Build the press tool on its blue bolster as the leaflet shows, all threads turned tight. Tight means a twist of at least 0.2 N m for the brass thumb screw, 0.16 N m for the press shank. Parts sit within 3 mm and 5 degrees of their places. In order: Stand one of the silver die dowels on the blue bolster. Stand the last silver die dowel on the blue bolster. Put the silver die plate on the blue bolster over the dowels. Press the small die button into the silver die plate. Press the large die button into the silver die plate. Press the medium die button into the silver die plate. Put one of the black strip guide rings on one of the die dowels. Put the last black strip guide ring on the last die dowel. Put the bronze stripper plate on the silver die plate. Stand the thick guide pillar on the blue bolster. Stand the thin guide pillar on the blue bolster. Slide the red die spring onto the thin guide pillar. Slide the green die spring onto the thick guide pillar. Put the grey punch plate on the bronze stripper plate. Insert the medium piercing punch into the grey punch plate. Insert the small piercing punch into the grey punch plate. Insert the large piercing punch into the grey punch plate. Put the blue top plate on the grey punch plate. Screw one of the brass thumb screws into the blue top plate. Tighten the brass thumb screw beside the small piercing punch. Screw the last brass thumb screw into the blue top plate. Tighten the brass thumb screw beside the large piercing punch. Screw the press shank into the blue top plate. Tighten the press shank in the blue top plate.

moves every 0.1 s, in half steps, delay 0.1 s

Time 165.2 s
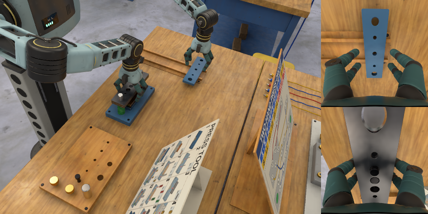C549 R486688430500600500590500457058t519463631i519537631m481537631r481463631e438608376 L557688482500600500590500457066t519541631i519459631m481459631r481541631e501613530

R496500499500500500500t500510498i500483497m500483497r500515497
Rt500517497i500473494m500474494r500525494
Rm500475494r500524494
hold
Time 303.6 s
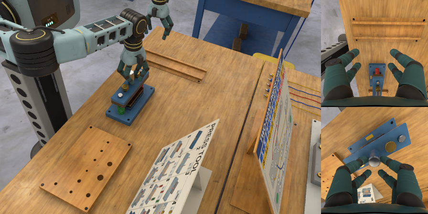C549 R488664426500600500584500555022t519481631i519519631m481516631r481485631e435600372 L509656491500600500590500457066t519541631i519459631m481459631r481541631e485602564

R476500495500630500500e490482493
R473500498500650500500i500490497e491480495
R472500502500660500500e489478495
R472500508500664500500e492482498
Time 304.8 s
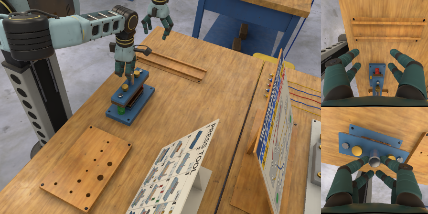C549 R481664431500600500473500404020t519482631i519518631m481510628r481491628e434591374 L509656491500600500590500457066t519541631i519459631m481459631r481541631e485602564

R513500519501664498500
R519500514501664498500e511478531
R520500508501666498500e510476530
R522500503501666498500e508476530
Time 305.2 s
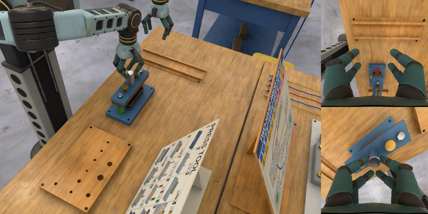C549 R484664434500600500409500459020t519482631i519518631m481510628r481491628e435588378 L509656491500600500590500457066t519541631i519459631m481459631r481541631e485602564

R521498498500666500500e506478527
R521500492500664500500e505478525
R521498488500664500500
R516500482501664498500
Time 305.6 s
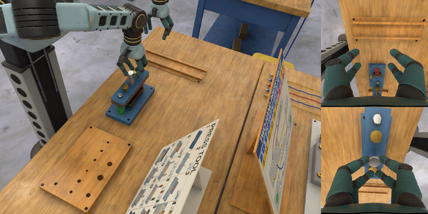C549 R488664434500600500410500544020t519482631i519518631m481510628r481491628e436584383 L509656491500600500590500457066t519541631i519459631m481459631r481541631e485602564

R513500479501664498500
R508500475501666498500
R504498474500662500500
R499500477500646500500
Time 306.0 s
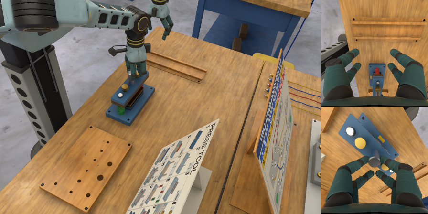C549 R490664431500600500477500597020t519482631i519518631m481510628r481491628e436580385 L509656491500600500590500457066t519541631i519459631m481459631r481541631e485601564

R496498480500620500500t500505499i500492498
R494498486500580500500t500502500i500497499
R496500492500544500500t500499500i500501500m500501500r500499500
Rt500497500i500503500m500503500r500496500
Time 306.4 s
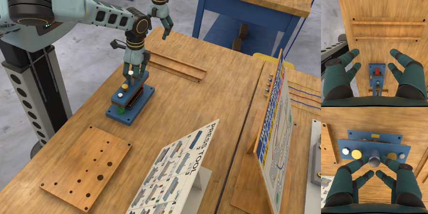C549 R490664428500600500534500594021t519482631i519518632m481510628r481491628e434577387 L509656491500600500590500457066t519541631i519459631m481459631r481541631e485601564

R498500499500502500500t500495500i500505500m500506501r500494501
R499498504500474500500t500493500i500506500m500510502r500488502
R500498508500440500500t500496500i500504500m500510502r500489502
R498498514500400500500t500499500m500508502r500491502
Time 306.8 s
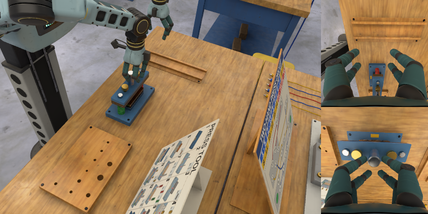C549 R490664428500600500536500593032t519475631i519524632m481517630r481484630e434576387 L509656491500600500590500457066t519541631i519459631m481459631r481541631e485601564

R496500520500370500500m500505501r500494501
R493500523500350500500m500503501
R489500524501340498500m500502500e509528490
R485500521501336498500e505524489
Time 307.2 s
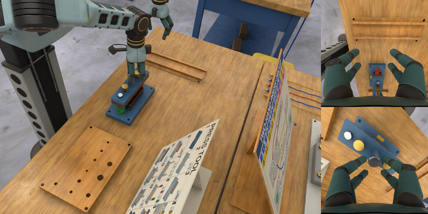C549 R490664431499600500470500595033t519475631i519525632m481523631r481476631e436580385 L509656491500600500590500457066t519541631i519459631m481459631r481541631e485601564

R480498517501336498500
R477498514500336500500
R474498509500336500500
R472500504500336500500
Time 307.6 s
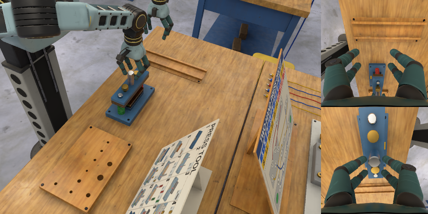C549 R487664434500600500407500538033t519475631i519525632m481524631r481476631e436584383 L509656491500600500590500457066t519541631i519459631m481459631r481541631e485602564

R471500497500336500500
R473500492500336500500
R475500486500336500500e490520472
R478500483500336500500e488518471
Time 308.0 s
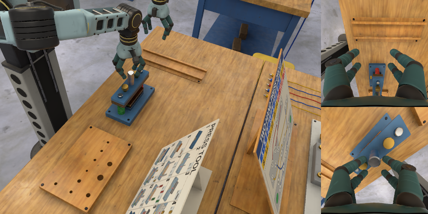C549 R484664434500600500412500453033t519475631i519525632m481524631r481476631e436588379 L509656491500600500590500457066t519541631i519459631m481459631r481541631e485602564

R481498480500336500500
R487498475500336500500
R491500474500336500500
R498500472500334500500
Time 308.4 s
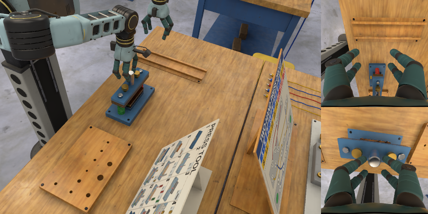C549 R481664431500600500480500402033t519475631i519525632m481524631r481476631e434591374 L509656491500600500590500457066t519541631i519459631m481459631r481541631e485602564

R502500473500334500500e493522483
R510498476500334500500e495518488
R513498479500336500500
R517498484500336500500
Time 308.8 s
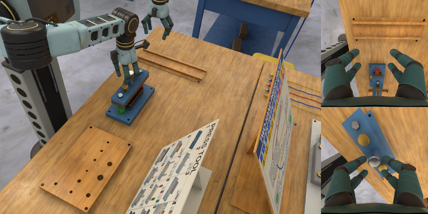C549 R482664428500600500554500416033t519475631i519525632m481524631r481476631e432594371 L509656491500600500590500457066t519541631i519459631m481459631r481541631e485602564

R520500489500336500500
R521500494500336500500
R521500498500338500500e514518510
R520500502500354500500e513512512
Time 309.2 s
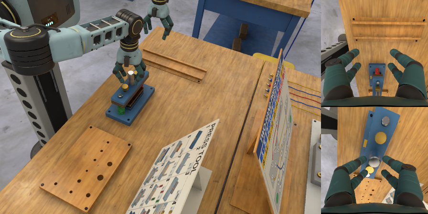C549 R486664426500600500600500498033t519475631i519525632m481524631r481476631e433598371 L509656491500600500590500457066t519541631i519459631m481459631r481541631e485602564

R515500505501378498500
R510500503501418498500
hold
R500498500
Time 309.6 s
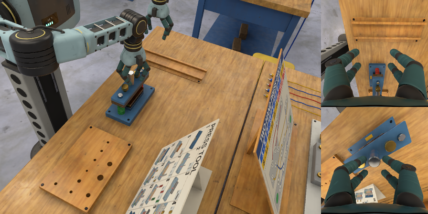C549 R488664426500600500582500557033t519475631i519525632m481524631r481476631e435600372 L509656491500600500590500457066t519541631i519459631m481459631r481541631e485602564

R498498499500494500500
hold
hold
hold
Rt500506500i500494499m500494500r500506500
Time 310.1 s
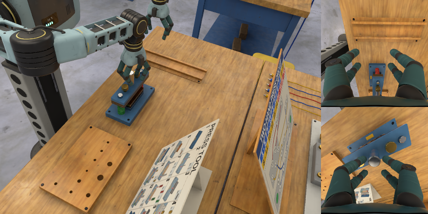C549 R489664426500600500580500561033t519475631i519525632m481524631r481476631e435600372 L509656491500600500590500457066t519541631i519459631m481459631r481541631e485602564

R496500499500498500500t500510500m500490500r500510500
Rt500506500i500494500m500495500r500505500
R496500499500500500500t500503500i500495500m500495500r500505500
Rt500502499i500499500m500499500r500501500
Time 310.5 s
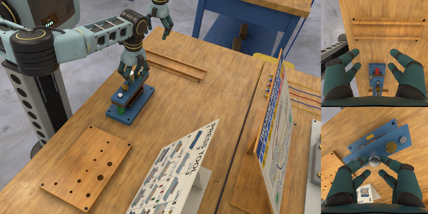C549 R489664426500600500579500561022t519482632i519520631m481517631r481483631e435600372 L509656491500600500590500457066t519541631i519459631m481459631r481541631e485602564

R498498499500506500500t500506498i500494498m500494498r500506498
R494498498500530500500t500507497i500492497m500493497r500508497
R489498496500562500500t500507498
R483498495501600498500m500496499
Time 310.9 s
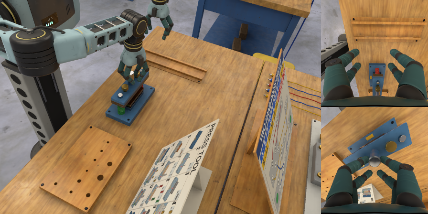C549 R488664426500600500583500555021t518482631i519519631m481512629r481489629e435600372 L509656491500600500590500457066t519541631i519459631m481459631r481541631e485602564

R476498495501630498500i500492497
R473498498500650500500e490482493
R474500504500660500500e489476495
R474498509500664500500
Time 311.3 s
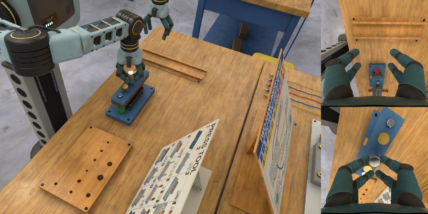C549 R485664425500600500600500491020t518483631i519519631m481509629r481491628e433598370 L509656491500600500590500457066t519541631i519459631m481459631r481541631e485602564

R477498514500666500500
R480498517500666500500
R485500521500666500500
R490500524500666500500
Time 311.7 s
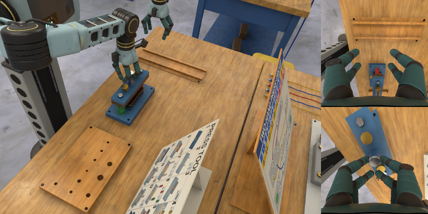C549 R482664427500600500557500418020t518483631i519519631m481509629r481491628e432595371 L509656491500600500590500457066t519541631i519459631m481459631r481541631e485602564

R494500525500666500500e510478522
R499498525501666498500e511472526
R506498523501666498500
R511498520501666498500
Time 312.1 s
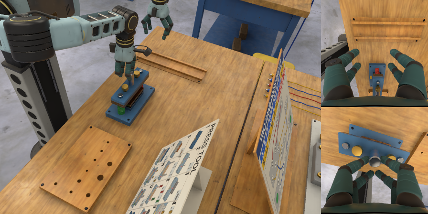C549 R481664432500600500473500404020t518483631i519519631m481509629r481491628e434592374 L509656491500600500590500457066t519541631i519459631m481459631r481541631e485602564

R516498517500664500500
R517500512500664500500
R520500508500664500500
R522498503501666498500e508478528
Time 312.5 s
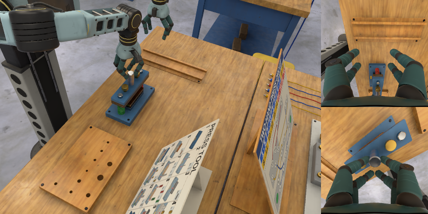C549 R484665434500600500409500459020t518483631i519519631m481509629r481492628e436589378 L509656491500600500590500457066t519541631i519459631m481459631r481541631e485602564

R522498496501666498500e506474529
R519498491500666500500
R519498487500666500500
R514498481500664500500
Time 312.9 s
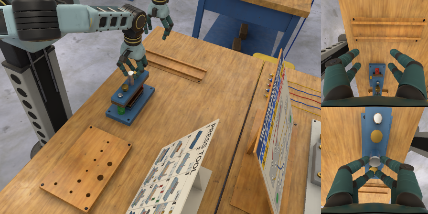C549 R488665434500600500411500545020t518483631i519519631m481509629r481491628e437585382 L509656491500600500590500457066t519541631i519459631m481459631r481541631e485602564

R511498478500664500500
R505498476500664500500
R501498475500662500500
R496498478500646500500
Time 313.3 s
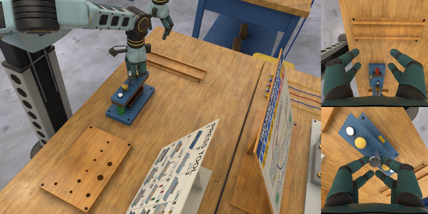C549 R490665431500600500477500597020t518483631i519519631m481509629r481491628e436581385 L509656491500600500590500457066t519541631i519459631m481459631r481541631e485602564

R493498481500622500500t500505499i500494498
R493498487500582500500t500502500i500498500
Rt500499500i500501500m500501500r500499500
Rt500497500i500503500m500504500r500497500
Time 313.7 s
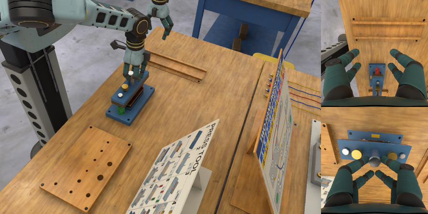C549 R490665428500600500538500593022t518482632i519520631m481509629r481491628e434578386 L509656491500600500590500457066t519541631i519459631m481459631r481541631e485602564

R498500499500502500500t500495499i500505499m500506500r500494500
R499500504500476500500t500493500i500507500m500512502r500488502
R500500508500444500500t500495499i500503500m500511502r500488502
R500500513500406500500t500498500m500509502
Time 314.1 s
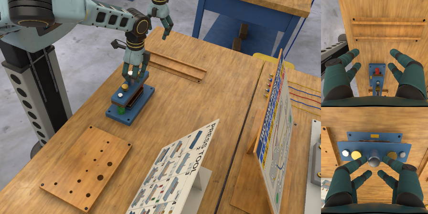C549 R490665428500600500537500593033t518476631i519525631m481517630r481484629e434577386 L509656491500600500590500457066t519541631i519459631m481459631r481541631e485602564

R499500518500378500500i500499500r500494501e510522495
R495498522501360498500
R491498522501352498500m500502500r500498501
R485498521501348498500
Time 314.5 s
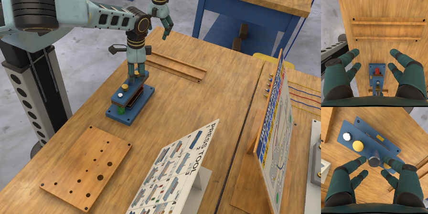C549 R490665431500600500475500597034t518475631i519525631m481523631r481477630e436580385 L509656491500600500590500457066t519541631i519459631m481459631r481541631e485602564

R482500517500346500500
R479500512500346500500
R478500510500346500500
R475500507500346500500
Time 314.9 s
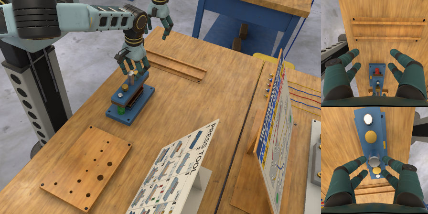C549 R488665434500600500412500548034t518475631i519525631m481524631r481476631e437584383 L509656491500600500590500457066t519541631i519459631m481459631r481541631e485602564

R472498502500346500500e496518480
R474498496500348500500e493516477
R474498490500348500500e491514476
R477498487500348500500
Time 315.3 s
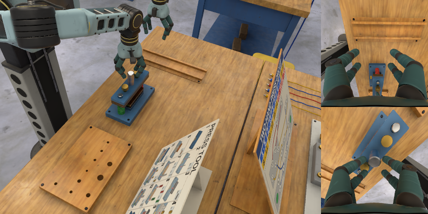C549 R484665434500600500405500468034t518475631i519525631m481524631r481476631e436588380 L509656491500600500590500457066t519541631i519459631m481459631r481541631e485602564

R480500483500346500500
R483500480500346500500
R486500477500346500500
R491500476500346500500
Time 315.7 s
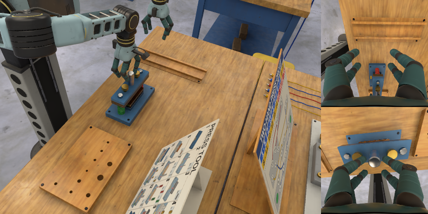C549 R482665432500600500458500409034t518475631i519525631m481524631r481476631e434590375 L509656491500600500590500457066t519541631i519459631m481459631r481541631e485602564

R497498476500346500500
R501500475500346500500e493520483
R507500477500350500500e495516488
R508500480500364500500
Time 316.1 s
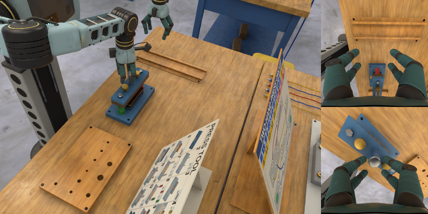C549 R482665428500600500538500408034t518475631i519525631m481524631r481476631e433594372 L509656491500600500590500457066t519541631i519459631m481459631r481541631e485602564

R509498484500386500500
R505498491500424500500
R502500494500458500500
R499500497
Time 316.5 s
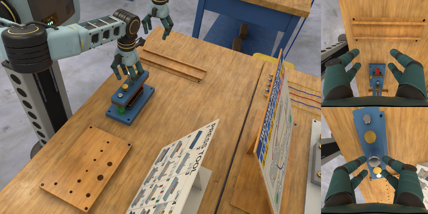C549 R483665426500600500582500443034t518475631i519525631m481524631r481476631e432596370 L509656491500600500590500457066t519541631i519459631m481459631r481541631e485602564

hold
hold
hold
Rt500506500i500495500m500495500r500506500
R496498499500498500500t500502500i500499500m500499500r500502500
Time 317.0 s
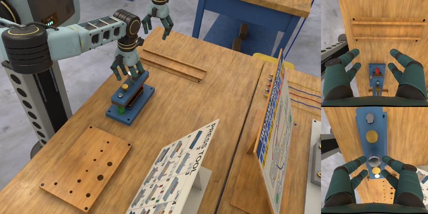C549 R483665426500600500585500447033t518475631i519525631m481524631r481476631e432597370 L509656491500600500590500457066t519541631i519459631m481459631r481541631e485602564

R496498499500500500500t500505499i500493499m500493499r500507499
Rt500505500i500496500m500496500r500505500
hold
R498498499500504500500t500499500i500501500m500497500r500504500
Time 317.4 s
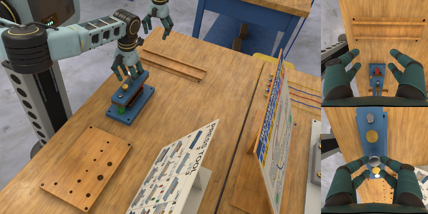C549 R483665426500600500585500447023t518481631i519520631m481519630r481482631e432597370 L509656491500600500590500457066t519541631i519459631m481459631r481541631e485602564

R495500503500526500500m500496500r500503500
R492500506500556500500i500501500
R486500510500592500500t500504499i500497499m500499499r500502499
R485498514500620500500t500507498i500492498m500495498r500507497e501482509
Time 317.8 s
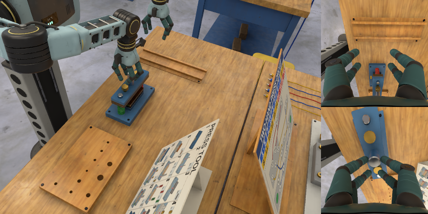C549 R483665427500600500575500434025t518480631i519521631m481515631r481485631e433596370 L509656491500600500590500457066t519541631i519459631m481459631r481541631e485602564

R486498519500638500500i500492498m500495498
R492498520501646498500
R495500522501650498500
R499500523500650500500i500493498r500501500
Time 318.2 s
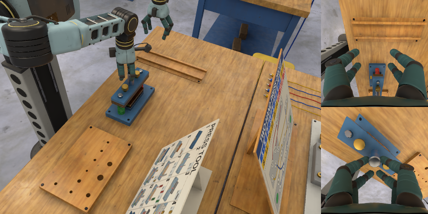C549 R481665429500600500514500401021t518482630i519519630m481511629r481491628e433594372 L509656491500600500590500457066t519541631i519459631m481459631r481541631e485602564

R504500522500650500500e513480525
R509498519500650500500t501505499e514478529
R512498516500650500500e512478529
R515498513500650500500e512480529
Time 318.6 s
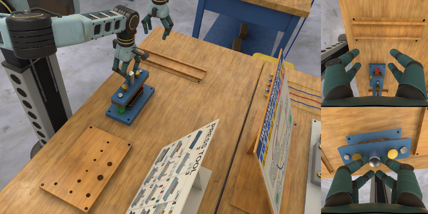C549 R482665433500600500439500421020t518482630i519519630m481511629r481492628e435591375 L509656491500600500590500457066t519541631i519459631m481459631r481541631e485602564

R518500510500652500500
R520500504501652498500
R521500500501652498500
R520498496500650500500
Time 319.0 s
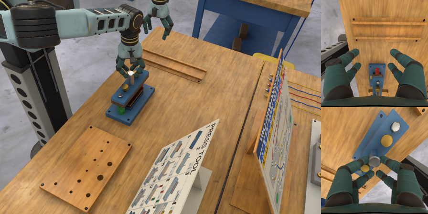C549 R485665435500600500401500490020t519482631i519519630m481511629r481492628e436588380 L509656491500600500590500457066t519541631i519459631m481459631r481541631e485602564

R519498491500650500500
R517498486500650500500
R514500483500650500500e499474518
R510498480500650500500
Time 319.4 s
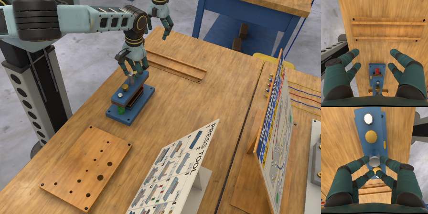C549 R489665434500600500423500564020t519482631i519519630m481511629r481492628e437585382 L509656491500600500590500457066t519541631i519459631m481459631r481541631e485602564

R506498479500650500500
R503498478500648500500
R498498479498634499500
R495498482498612499500t500504499i500495499
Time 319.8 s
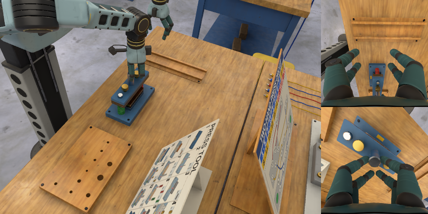C549 R491665430500600500492500600021t519482631i519519630m481511629r481492628e436581385 L509656491500600500590500457066t519541631i519459631m481459631r481541631e485601564

R495498488500574500500t500501500i500498500
R496500492500540500500t500499500i500501500m500501500r500499500
Rt500497500i500503500m500503500r500497500
R498500499500504500500t500495500i500505500m500506501r500494501
